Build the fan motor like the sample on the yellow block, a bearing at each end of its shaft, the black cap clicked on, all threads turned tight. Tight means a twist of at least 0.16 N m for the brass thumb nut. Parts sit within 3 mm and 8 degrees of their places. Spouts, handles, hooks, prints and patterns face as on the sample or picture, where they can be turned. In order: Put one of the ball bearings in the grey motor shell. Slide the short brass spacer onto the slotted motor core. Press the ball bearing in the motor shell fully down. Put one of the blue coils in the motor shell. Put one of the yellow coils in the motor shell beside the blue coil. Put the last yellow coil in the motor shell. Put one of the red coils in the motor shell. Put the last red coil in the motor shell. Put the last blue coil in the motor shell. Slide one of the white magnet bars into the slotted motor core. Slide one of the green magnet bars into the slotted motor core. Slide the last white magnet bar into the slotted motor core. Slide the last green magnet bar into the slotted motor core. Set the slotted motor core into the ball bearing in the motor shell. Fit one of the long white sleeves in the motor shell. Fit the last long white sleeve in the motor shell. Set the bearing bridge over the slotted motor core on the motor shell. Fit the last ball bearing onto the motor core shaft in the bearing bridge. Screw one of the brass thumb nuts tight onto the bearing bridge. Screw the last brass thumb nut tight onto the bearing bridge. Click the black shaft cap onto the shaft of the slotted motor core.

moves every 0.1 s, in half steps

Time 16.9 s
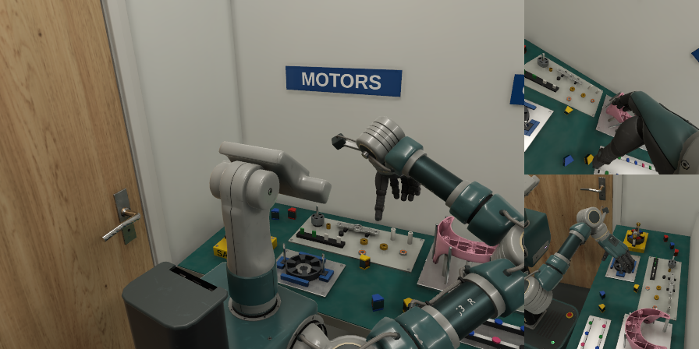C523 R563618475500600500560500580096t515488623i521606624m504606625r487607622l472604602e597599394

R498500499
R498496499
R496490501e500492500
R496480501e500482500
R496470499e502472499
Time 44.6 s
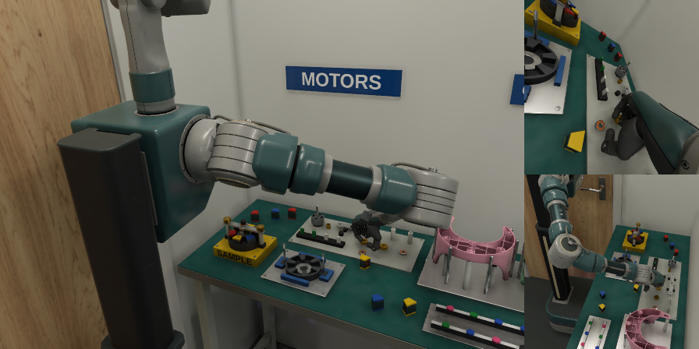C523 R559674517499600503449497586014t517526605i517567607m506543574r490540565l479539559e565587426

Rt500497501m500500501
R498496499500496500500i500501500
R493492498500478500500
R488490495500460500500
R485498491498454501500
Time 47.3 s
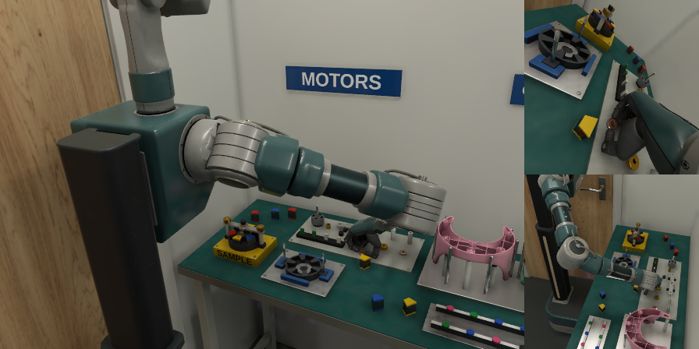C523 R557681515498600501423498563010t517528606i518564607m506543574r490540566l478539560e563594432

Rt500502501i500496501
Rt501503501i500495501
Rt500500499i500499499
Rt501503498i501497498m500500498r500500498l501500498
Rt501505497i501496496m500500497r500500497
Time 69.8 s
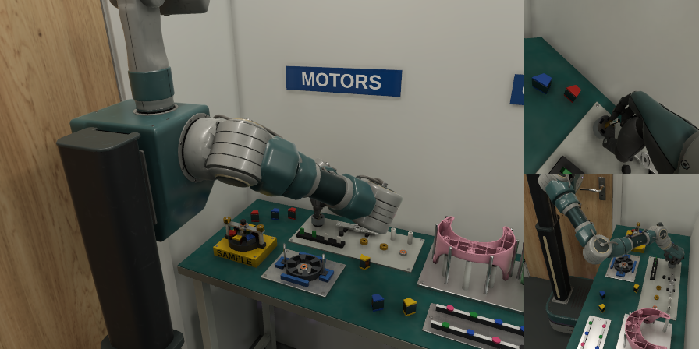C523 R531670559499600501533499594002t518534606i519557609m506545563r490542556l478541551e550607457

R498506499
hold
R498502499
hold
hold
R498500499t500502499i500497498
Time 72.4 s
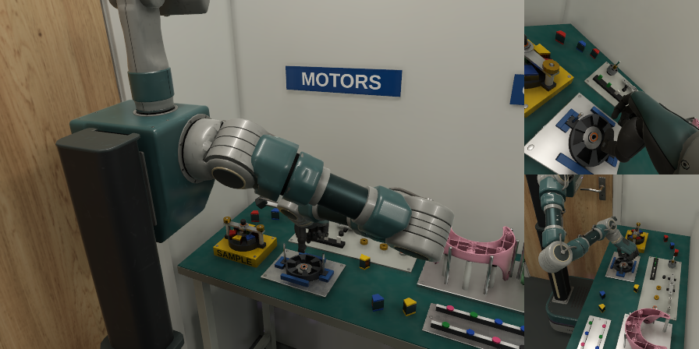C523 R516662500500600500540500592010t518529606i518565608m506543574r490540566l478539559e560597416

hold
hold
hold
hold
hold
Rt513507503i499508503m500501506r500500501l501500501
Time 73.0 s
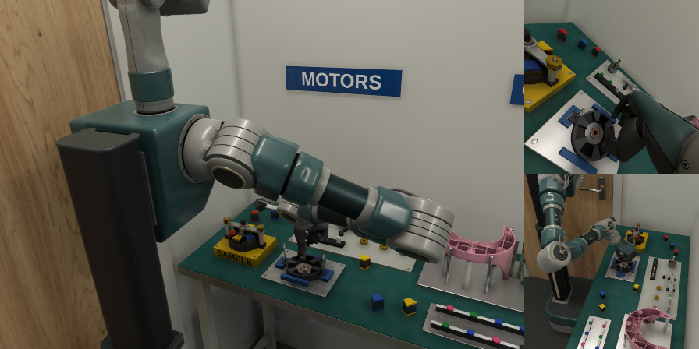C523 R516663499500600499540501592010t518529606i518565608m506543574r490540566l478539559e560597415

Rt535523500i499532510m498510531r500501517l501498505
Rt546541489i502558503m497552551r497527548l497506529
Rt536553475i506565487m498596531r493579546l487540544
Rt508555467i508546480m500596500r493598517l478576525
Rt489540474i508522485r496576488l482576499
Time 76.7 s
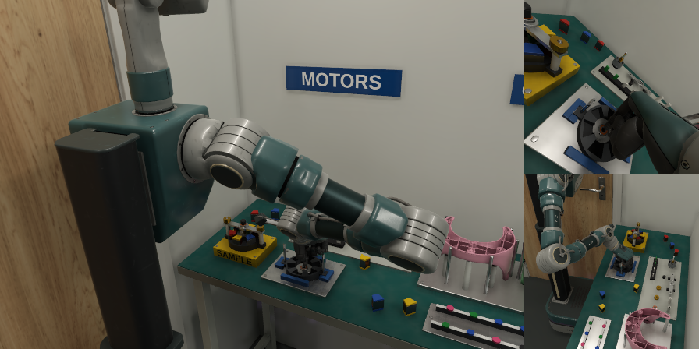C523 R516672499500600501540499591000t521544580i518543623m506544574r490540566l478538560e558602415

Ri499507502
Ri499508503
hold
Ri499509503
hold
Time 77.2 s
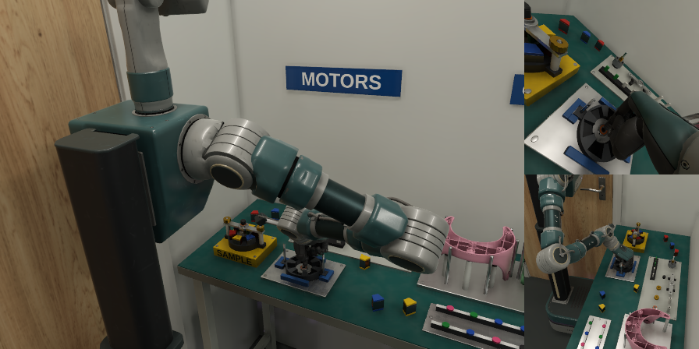C523 R516672499500600501541499591000t521544580i518544623m506544574r490540566l478538560e558602415

R491534488494500502500
R492540492492500502500i499508502
R492544492i499507502
R491544490492500502500
Ri498509503
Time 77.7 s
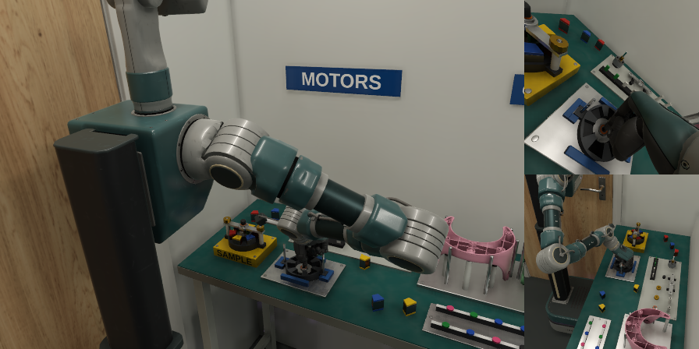C523 R516673499500600501541499591000t521543581i518543623m506544574r490540566l478538560e558602415

R491532490i498510503
R491520490i498511503
R494506491i498511503e503494503
R496492493
R497476497i498511503
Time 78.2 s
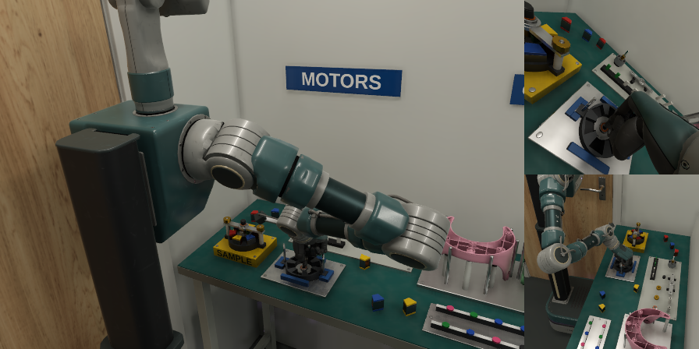C523 R515672498499600498541503591000t521544580i517549625m506544574r490540566l478538560e559600416

R498460501i499506502
R498454501i500498500
R498458501i501493498
R498474501
hold
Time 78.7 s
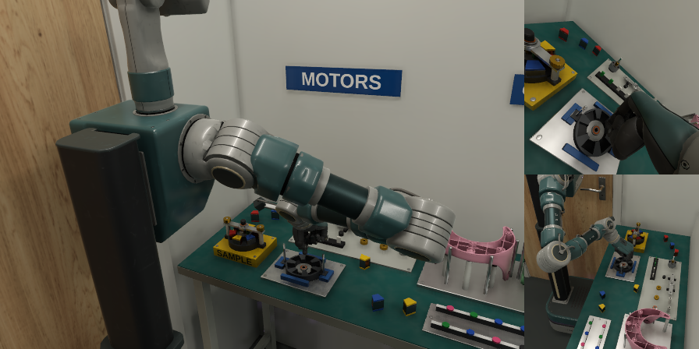C523 R515662498499600498541503591000t521544580i517547624m506544574r490540566l478538560e560597415

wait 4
R496502499
hold
hold
R498500501
hold
hold
Rt500500508i499510503
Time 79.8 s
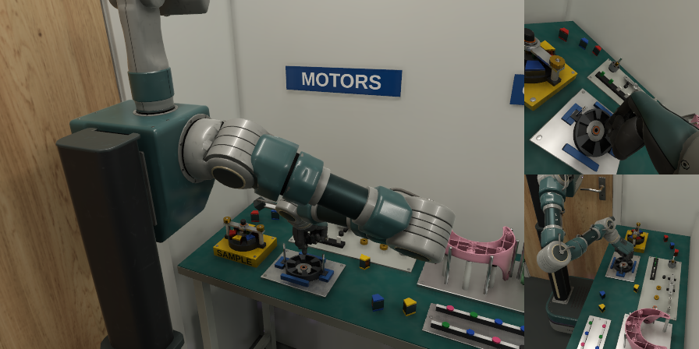C523 R515662498499600497541503591000t521544580i517547624m506544574r490540566l478538560e560597415

Rt498492529i497529505
Rt496468543i497541503
Rt495450535i499548497
Rt496451516i500535495l501501500
Rt499471501
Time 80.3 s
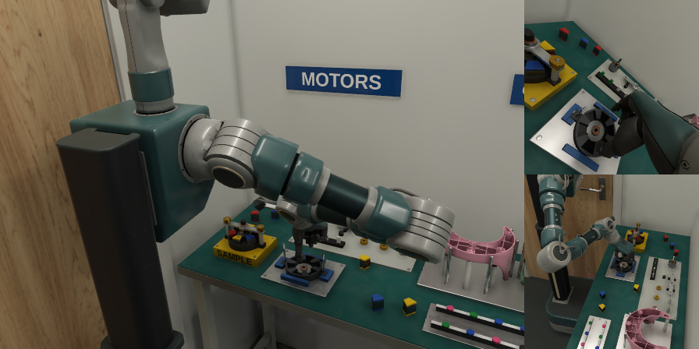C523 R515662498499600498541503591055t516500625i515598626m506544574r490540566l478539560e560597415

Rt499487498
hold
R497498503t499506501i500498501
R492488523499500498500t500511501i500492502
R486478547499498496500t500513501i500489502
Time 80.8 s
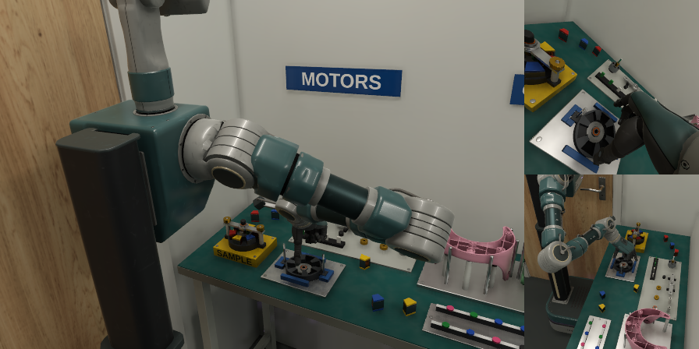C523 R515661500499600498541503591063t515494624i515602625m506544574r490540566l479539560e560598417

R478472574498496494500t500512500i500488501
R472470590497496490500t500512500e484534597
R469472601499496488500t500512500e476532612
R468478606499494488500t500513500i500495499e469526611
R468488608499494488500t500511500i500491499e463522609
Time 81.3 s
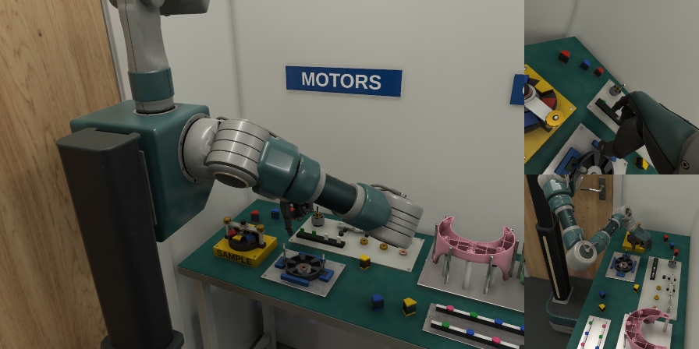C523 R509655524508600496537501593038t515513625i515589626m506544574r490540566l479539560e554607443

R468494608499494488500t500510500i500490500e455516605
R468500608501494487500t500507500i500490500e450510600
R468506608501494487500t500501500i500488500e446504595
R468518606501494487500t500502500i500495500
R469528603501494487500i500494500
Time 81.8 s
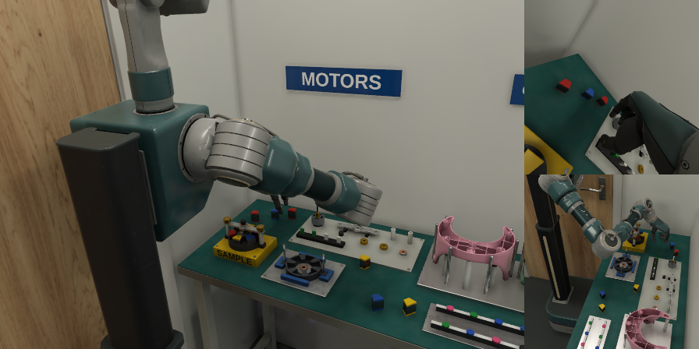C523 R501656553519598495532498595021t515522625i515573626m506544574r490540566l479539560e541610470

R473534594501496489500t500504499i500496499l500500499
R476534581502496491500t500501500i500497500l500499500
R481530563t500504499i500496499l500500499
R487522547501498498500t500499500i500499500l501500500
R493514527
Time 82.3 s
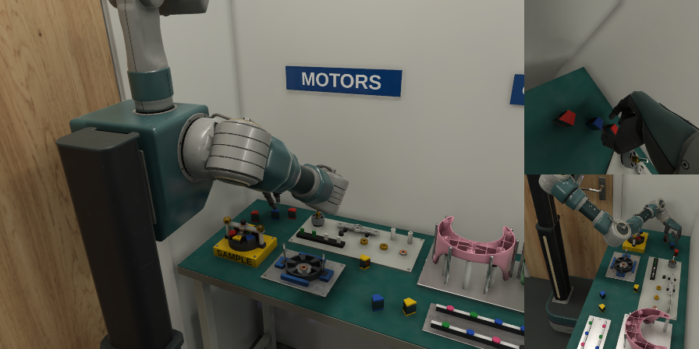C523 R496664573526597495529497596015t515526624i515569625m506544574r490540566l479539559e526610484

Ri500501500
R499500498502500499500
hold
R498502499
R498510501
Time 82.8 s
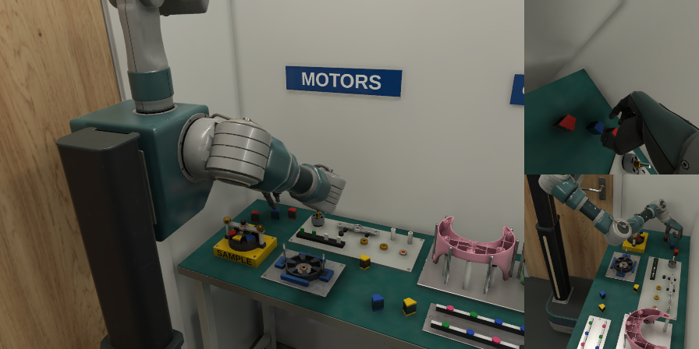C523 R496665575526597496528496596018t515524624i515570625m506544574r490540566l479539559e525610485

R496520501502502499500e494502502
R496526499
R498526499
R498520499
R498512499
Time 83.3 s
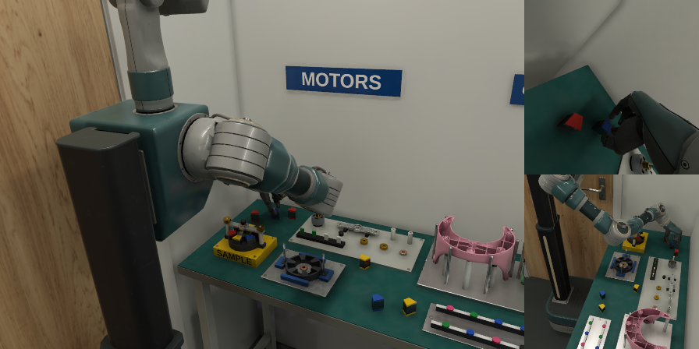C523 R496671575526597497529495596018t515524624i515570625m506544574r490540566l479539559e523612484

R498506499
R498504499
hold
R498500501
hold
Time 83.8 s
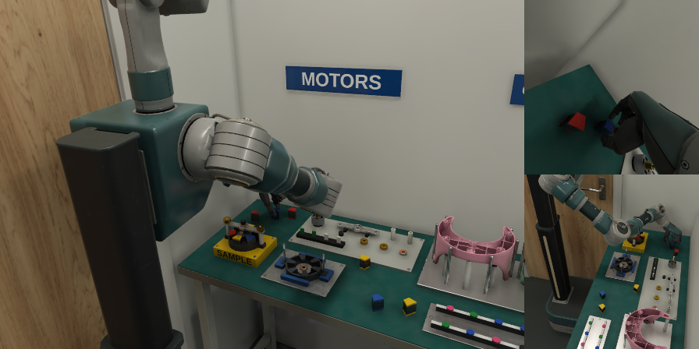C523 R495672575526597497529495596018t515524624i515570625m506544574r490540566l479539559e523612484

hold
R498498499
hold
R499498498
R499498498
hold
R498498499
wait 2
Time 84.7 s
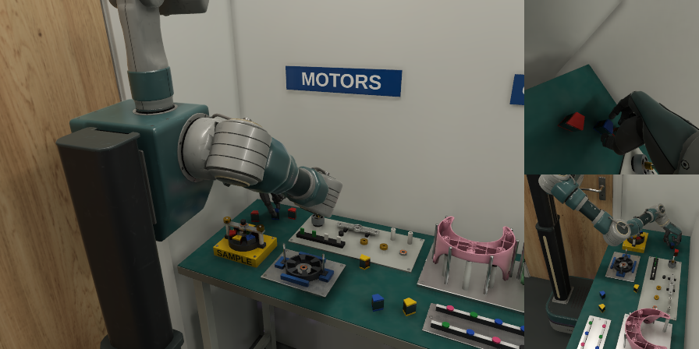C523 R496672575526597497529495596018t515524624i515570625m506544574r490540566l479539559e523612484

Rt500504500i499497500
hold
Rt500504500i500496500
Rt500504500i500496500
Ri500496500
Rt500503500i500496500
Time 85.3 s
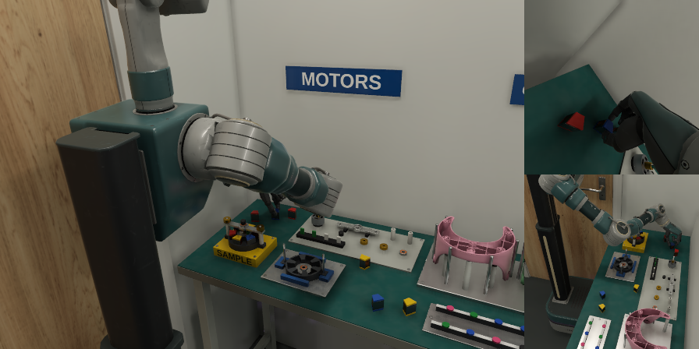C523 R496672575526597497529495596010t515529624i515565625m506544574r490540566l479539559e523612484

Rt500503500i500496500
Rt500504500i500496500
Rt500502499i500497499
Rt501508497i502491497m500500498r500500498l500500499
Rt501514495i502486495m500500497r500500497l500500497
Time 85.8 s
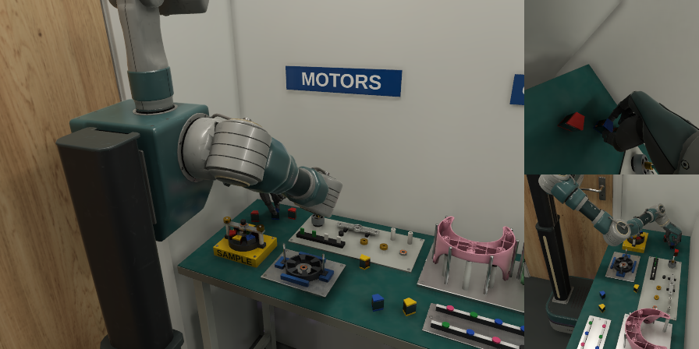C523 R496672575526597497529495596007t515531624i516562625m506544573r490540565l479539559e523612484

Rt502516495i503485495m500500497
R499488488500498500500m500500497r500500497
R504472470500494500500m500500497r500500497l501501498
R513458447500488500500m500500497l501501498
R517448425500480500500i501485495m500500497r500500497l501501498
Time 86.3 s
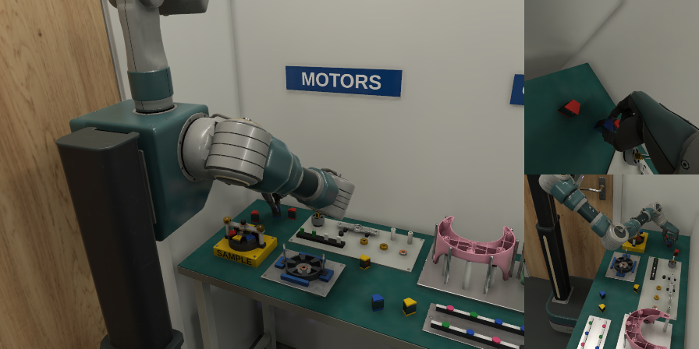C523 R498666567526597499523495597006t515532624i517561625m506544569r490540561l479540555e530612480

R522446409499474498500m500500497l500500498e585476432
R524448403499472498500m500500497r500501497l500500498e587468423
R525458398498470501500e583464414
R524472394498466501500m500500497r500501498l500501498
R525486390500464500500
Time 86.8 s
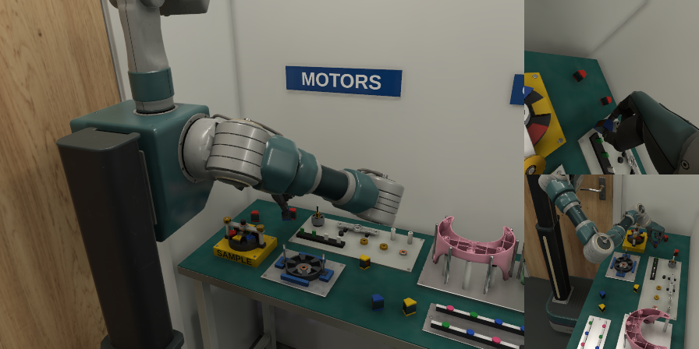C523 R505655541526596506495495600006t515532624i515561625m507544564r490541558l479541552e552604458

R526494388498464501500
R526500388498466501500m500501499r499501499l500501499
R527504390500466500500
R527512390500466500500
R527520391498468501500r500502499
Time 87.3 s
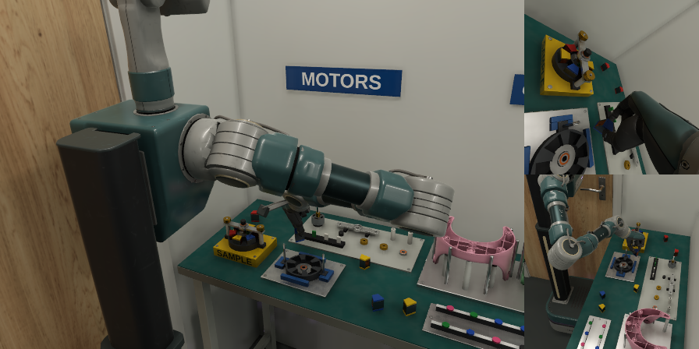C523 R513656511523596514464495593006t515532624i515561625m507545563r490542556l478542551e564591425

R525526398498474501500
R522526409500478500500
R517526425500484500500
R514524443498490501500
R507518463498494501500
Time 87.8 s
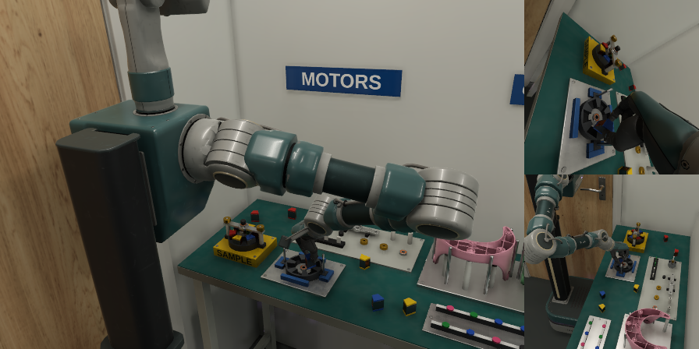C523 R518663491520597517450495586006t515532624i515561625m507545563r490543556l478542551e564579405

R502508483
hold
hold
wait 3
R497500503
hold
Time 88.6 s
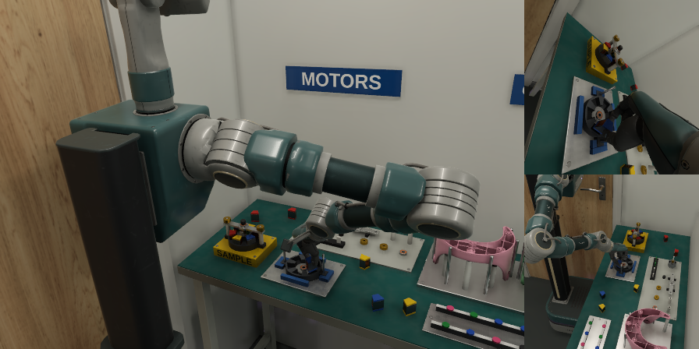C523 R518664491519597517449495586006t515532624i515561625m507545563r490543556l478542551e564578403

hold
R498498499
hold
R498500499
R499502498499500502500
R499506498
R498508499
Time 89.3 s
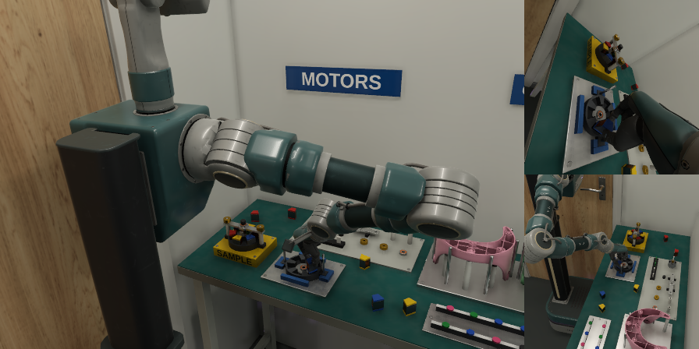C523 R518665490518597516449495586006t515532624i515561625m507545563r490543556l478542551e564578404

R495508497
R498508499
R498510499
R498510501
R498508501
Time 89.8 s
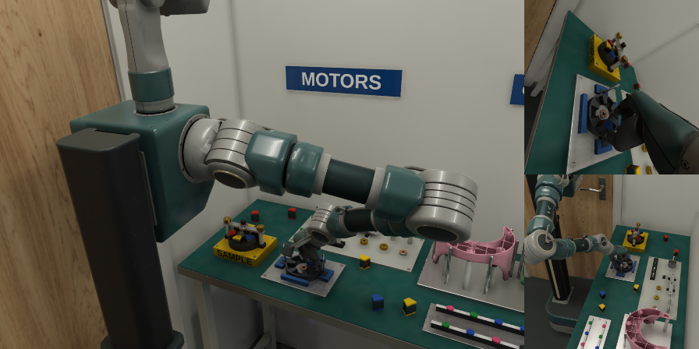C523 R518667490518597516449495586006t515532624i515561625m507545563r490543556l478542551e564580404

R498508499
R498506499
hold
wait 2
Rt500508498i501492498
Rt499500500i500499500
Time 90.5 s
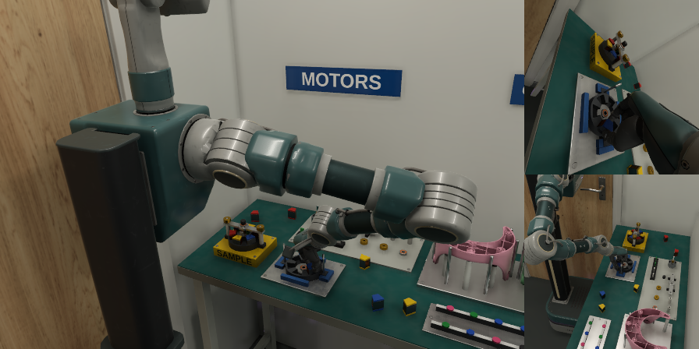C523 R518669490518597516450495586006t515532624i515562625m507545563r490543556l478542551e563580405

R498494499t500499500i500501500
R498490499t500498500i500501500
R498482499t500498500i500502500
R498470499t500498500i500503500
R499450498t500496500i500505500m500498503r500498504l500499503
